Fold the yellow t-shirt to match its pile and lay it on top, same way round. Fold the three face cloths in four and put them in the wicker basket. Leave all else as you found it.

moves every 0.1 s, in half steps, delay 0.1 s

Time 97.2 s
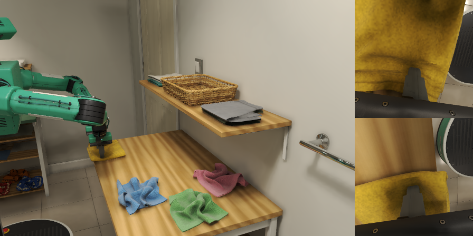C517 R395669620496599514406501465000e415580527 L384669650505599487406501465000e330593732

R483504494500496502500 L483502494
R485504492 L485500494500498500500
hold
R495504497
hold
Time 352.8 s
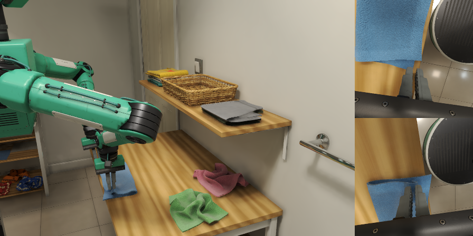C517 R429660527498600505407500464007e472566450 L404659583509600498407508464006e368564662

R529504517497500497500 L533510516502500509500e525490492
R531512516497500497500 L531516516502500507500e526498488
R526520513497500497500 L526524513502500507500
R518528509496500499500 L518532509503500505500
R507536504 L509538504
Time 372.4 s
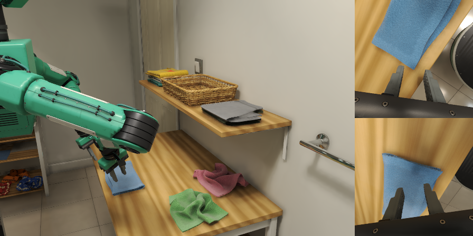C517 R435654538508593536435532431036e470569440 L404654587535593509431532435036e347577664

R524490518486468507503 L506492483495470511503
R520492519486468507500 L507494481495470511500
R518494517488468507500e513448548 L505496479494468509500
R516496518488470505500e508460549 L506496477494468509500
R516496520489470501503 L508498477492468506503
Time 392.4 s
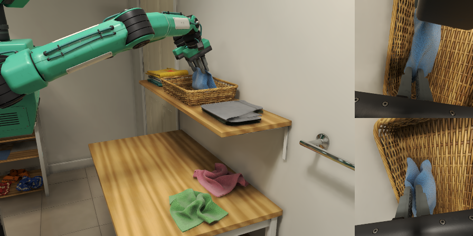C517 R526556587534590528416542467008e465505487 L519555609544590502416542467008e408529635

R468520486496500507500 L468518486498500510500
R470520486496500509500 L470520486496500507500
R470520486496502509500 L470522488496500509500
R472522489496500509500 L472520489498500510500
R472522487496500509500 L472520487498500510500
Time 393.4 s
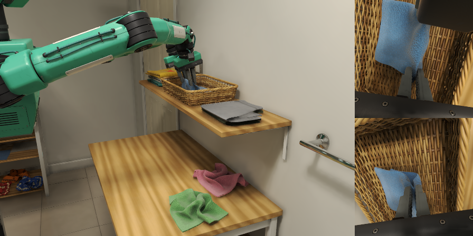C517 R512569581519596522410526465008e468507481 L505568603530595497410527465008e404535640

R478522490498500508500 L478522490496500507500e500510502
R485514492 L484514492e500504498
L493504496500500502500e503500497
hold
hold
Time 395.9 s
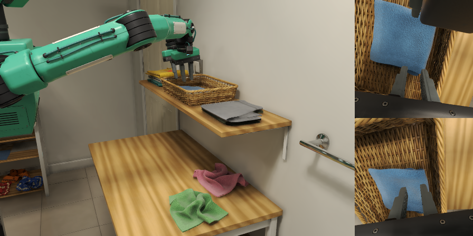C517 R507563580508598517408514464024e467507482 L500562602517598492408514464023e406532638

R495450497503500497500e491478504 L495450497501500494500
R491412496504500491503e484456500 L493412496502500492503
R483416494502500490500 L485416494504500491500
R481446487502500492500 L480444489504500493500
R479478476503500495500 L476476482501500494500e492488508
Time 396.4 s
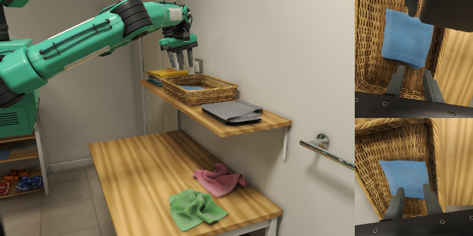C517 R505548579513597519409519464034e465499480 L498548601523597494409520465034e404526638

R475494461 L467496473e486498515
R466504438 L454504460e485508517
R456504421500500498503 L445504449500500498503e486506515
R450506409e500488407 L436506441
R450506401e497492403 L433508438
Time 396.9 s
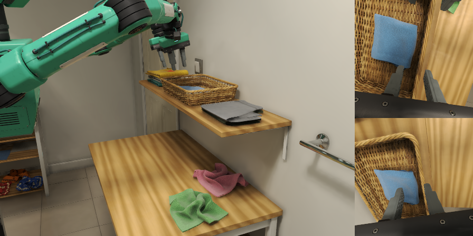C517 R497548565516596521409523464037e465494464 L488547592526596495409523464037e400525643

R455508398500500500500e494494400 L435508438500500500500
R459512399 L441512438
R466512403500500500500 L449514442500500498500
R471514408500500500503 L456514446500500498503
R477518418e486514422 L465518450
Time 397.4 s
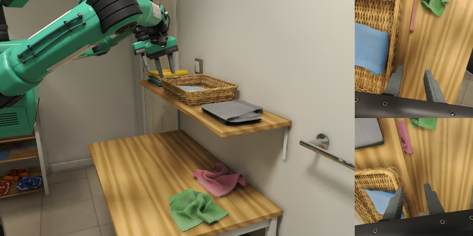C517 R487550539517596522410524465037e462493436 L472551576528596495410524464037e398526645

R483522426e486516433 L472522454
R487530429500500498500e485522435 L476530457500500500500
R489538429500500498505 L478538455
R489546429 L479546453500500498500
R491552430 L479552452500500498503
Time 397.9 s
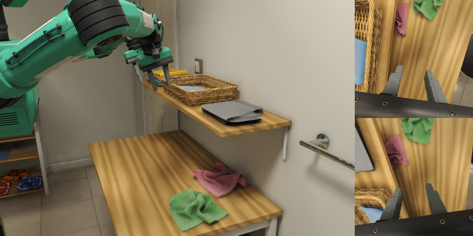C517 R483559519518596523410526465042e458498415 L466559564528596496410525464040e401529642

R493560430 L482556454
R495562431500500498500e478542441 L486562455
R498566432 L491566454500500498500
R502566435 L494566457
R507566438499500498500 L498564460
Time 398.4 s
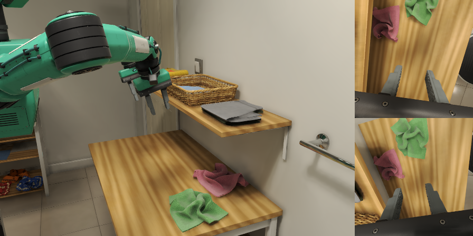C517 R483575500519595523410527465042e452510398 L463576551530595497410527464043e406537637

R511564441499500498503 L501564463500502498500
R516562444500500498500 L506562467
R519560447501500496500e476532465 L510562467503500497500
R525560449500500494500 L516560469503498495500
R527560449500502494500 L518558469503498495500
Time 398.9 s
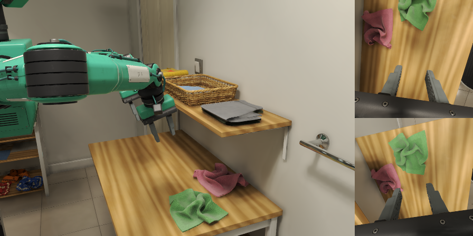C517 R487593484522595524411529465045e445522386 L465593541531595498411529465043e412546630

R527562451500502494500e481542477 L519562472503500495500e516526467
R529560451500500492500e483540479 L521562472503500495500
R532562452500500492500e487532486 L523562473503500495500
R536562455500502494500 L527562476503500495500
R537562458500502494500 L531566477503500495500
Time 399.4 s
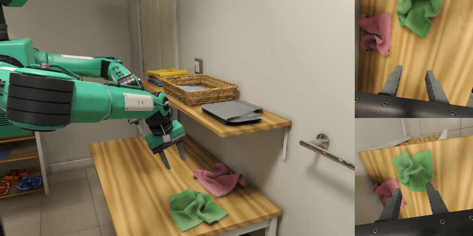C517 R496610471527593523413534465045e439531379 L472610533536593501412534466043e417553620

R538558462500500492500e500530498 L532560479503498495500
R522538477 L518538486
R506512491 L505510497501500496500
hold
hold
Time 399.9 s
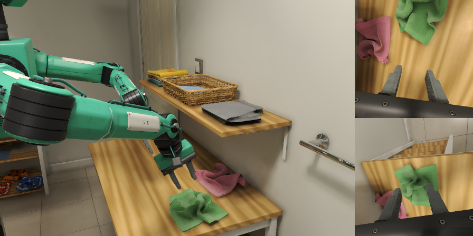C517 R503621464531592523414537466045e438536378 L477620530539592504414538466043e419560613

hold
R498498501
R497498503
R497496505
hold
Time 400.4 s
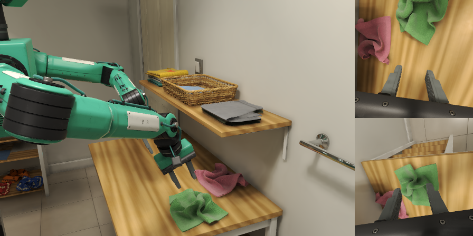C517 R503620465531592523414537466045e438536378 L477620530539592504414538466043e419560613

hold
hold
R500522508498498501491 L508522494501506504493
R502546517495496505483 L518546486502512507485
R503556521492496506500 L523558481502514509500
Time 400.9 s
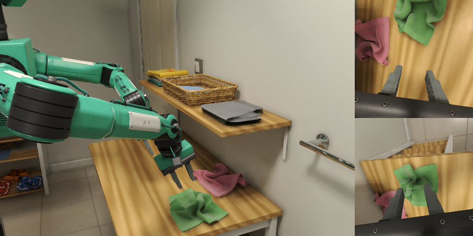C517 R503623466530593523414536464028e440536379 L478624529537593503412536469033e419560612

R503556521492496506493e545504544 L523556483500514506493
R501554519493496504500 L521556483500514506500
R501552519493496504494 L522554485502514507494
R501554519492496506500 L522554485502514507500e509520455
R503556519492494506495 L522556485502514507495e507520454
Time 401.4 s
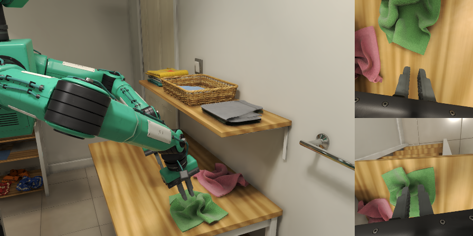C517 R504639471524596517413529459015e451539390 L485639524530595501406530481014e421568603

R503554519493494504500 L526556488502514507500
R501554519493496504497 L524556487500514506497
R501554519492496506500 L528554488500514506500
R501552519492494508495 L528554488502514507495
R502554517492494508500 L527554490504514507500
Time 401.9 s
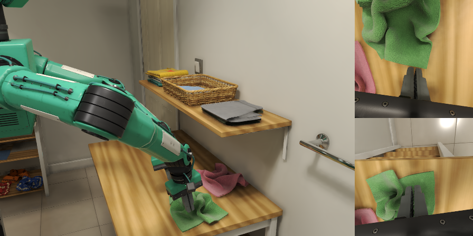C517 R506655476517598512414520453000e460544402 L493655520523597499403523494000e422574591

R500556515492496506500 L520556493504512507500
R500558510493498504500 L513554497501508504500
R500554506495498505500 L504548501501504504500
R499534504 L497530503
hold
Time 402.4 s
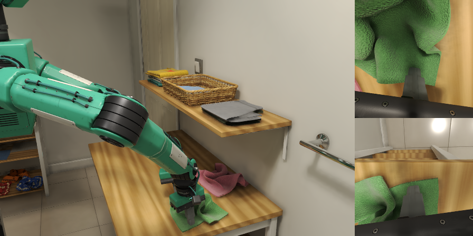C517 R506670479510599506415512449000e465553414 L498669519517599500401517503000e420582575

hold
hold
R482500506500502500500 L476504513500496500500
R466502512500504500500 L455504524500492500500e497500555
R459500517500504500500 L444504534500490500500
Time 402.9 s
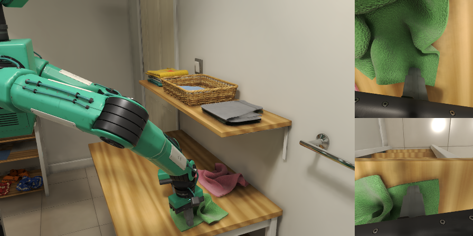C517 R504670480511599506414512450000e465554414 L495669520517598500402517501000e420582576

R458500520500504500500 L444504535500490502500
R458502518500504502500 L448504536499492504500
R460500519 L448504536500492502500
R460500519500502502500 L447504538501492502500
R460502521500504500500 L447504538501492502500
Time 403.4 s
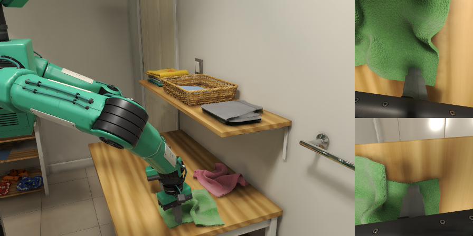C517 R494670485510599506413512453000e465554414 L482669528517599500402517493000e417582594

R460500519498504500500e505504514 L447504538499492504500e484498549
R458500520e506504516 L445504538499490504500
R460502521500502502500e505506514 L447504538501490502500
R460502519500504502500e503508511 L446502536501492502500
R458500518 L446504536501492502500
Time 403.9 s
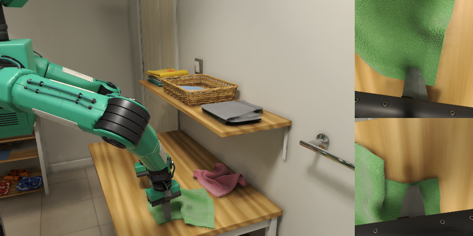C517 R485670490510599505411511455000e466555416 L470669538515599502402516486000e413582608

R456500518500502500500 L446504536500492502500
R456502520500502500500 L442502533499492504500
R456502520500504502500 L443504531501492504500
R453502521500504502500 L443504531501492502500
R452502521 L442502533500490502500
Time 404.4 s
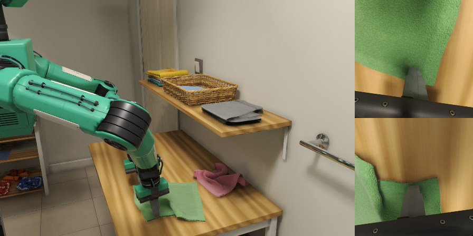C517 R474670495509599504410510458000e467557418 L457669546514599503403514479000e407582619

R450502520500502502500 L440502533499490504500
R448502520500504502500 L439502530499492504500
R448502518e505512522 L437502528501492502500e475498535
R449502516500502500500 L438502526501492502500
R447502514500502502500 L439502520499492504500
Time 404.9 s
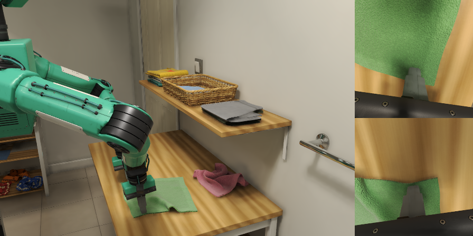C517 R461670500509600504409510460000e467561422 L442670553512599503405512472000e400583630

R448502510500504502500 L440502516499492504500
R448502503 L440502510500492502500
R447502499498502500500 L439502503500494502500
R444502494 L438502499501496502500
R443502490500502502500 L437502495501496502500
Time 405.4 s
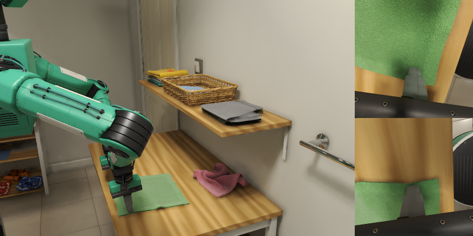C517 R448670501509600503408509462000e467565424 L428670556510599503406510466000e393584636

R442502486 L436502490500496502500
R444502484500502500500e494516499 L439502487499496504500e486510505
R462502488 L459502492e494506500
L480502497e498502500
R496502499 Le500500502
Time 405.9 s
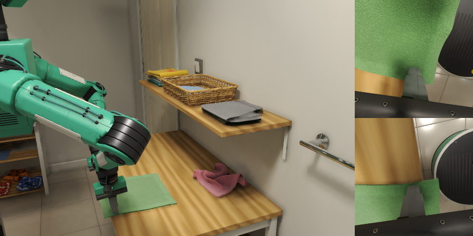C517 R436670499508600504407509463000e465569423 L416670553508600503407509464000e389587637

hold
hold
R498474500505500495511 L494474500498500491511
R494450499511500488523 L492450500499500481523
R491452496515498481500 L490452500502500474500
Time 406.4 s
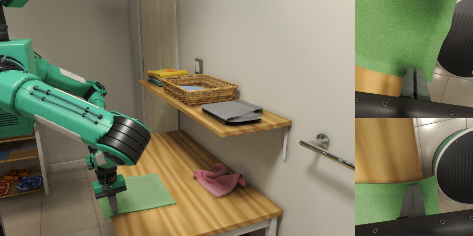C517 R436667499511599506408512464010e465568422 L416666554512599502407512464014e389587638

R485470494516498475515 L484470498505502472513
R479482493519496474500 L477480494505502470500
R473486491519496474512 L470484495504502468511
R470488488517498473500 L470488495504502468500
R470490488517498473508 L470490495506502468508e488524491
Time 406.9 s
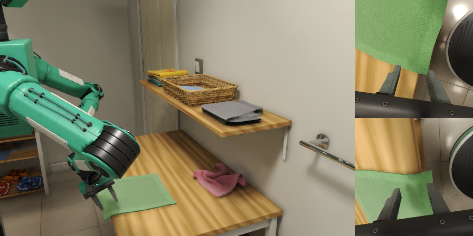C517 R432660497532592522414538465048e460571413 L410660552538592505414538467047e385589640

R475496492517496473500e467540473 L477494494508502469500e493524486
R481500495517496473507e458546469 L481500493507504471507e492528484
R485506494515496473500e452550468 L485508494507504471500e490530483
R487512495515496473505e451548471 L486512497508504469506
R488520497515496471500e459542482 L488518497508502469500e471542483
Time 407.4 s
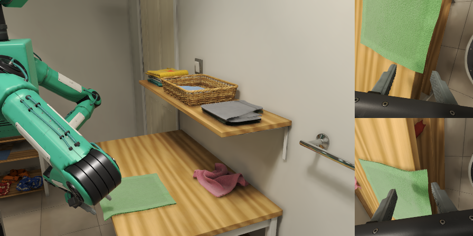C517 R426660495552578536427562471068e450583405 L405660551562578509427562472068e381596636

R490522498515496473500 L491522496507502471500e458546487
R492514498510498484500 L492516498504502483500e469530492
hold
hold
hold
